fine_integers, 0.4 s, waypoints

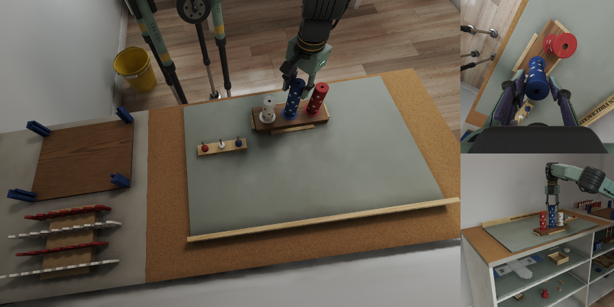R 664 85 167, 0 0 -100, 99 17 0, 44. Base. Camera 935 -267 682, -37 15 -92, 54 84 -8
66388,8461,16719,-20216,-24041,-25,4405,0,0,0

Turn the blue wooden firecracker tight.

66364,8466,16810,-7625,-30468,4,4409,-3,-2,0
